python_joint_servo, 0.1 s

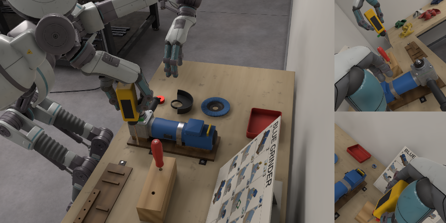R joints 25 107 42 118 102 -74 31, 608 -375 310, 0 3 -100, 99 16 1, 35, tips 22 30 153, 34 86 154, 9 86 154. L joints 136 40 -79 106 122 -59 -26, 651 -51 221, -1 -20 -98, 2 98 -21, 86, tips 21 -5 153, 34 -111 155, 9 -111 154. Torso joints 274. Base. Camera 908 -952 817, -25 72 -65, 96 25 -9
right.servo_j([0.445, 1.861, 0.727, 2.051, 1.783, -1.295, 0.535])
right.gripper.move(0.035)
right.move_thumb(0.022, 0.030, 0.153)
right.move_index(0.034, 0.086, 0.154)
right.move_middle(0.009, 0.086, 0.154)
left.servo_j([2.373, 0.693, -1.386, 1.842, 2.135, -1.033, -0.456])
left.gripper.move(0.086)
left.move_thumb(0.021, -0.005, 0.153)
left.move_index(0.034, -0.111, 0.155)
left.move_middle(0.009, -0.111, 0.154)
torso.move(0.274)
base.move(0.000, 0.000, 0.000)

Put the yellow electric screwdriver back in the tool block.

right.servo_j([0.428, 1.866, 0.697, 1.954, 1.744, -1.297, 0.495])
right.gripper.move(0.020)
right.move_thumb(0.026, 0.075, 0.135)
right.move_index(0.031, 0.062, 0.147)
right.move_middle(0.007, 0.064, 0.144)
left.servo_j([2.372, 0.693, -1.387, 1.841, 2.136, -1.034, -0.456])
left.move_index(0.034, -0.112, 0.155)
left.move_middle(0.009, -0.112, 0.155)
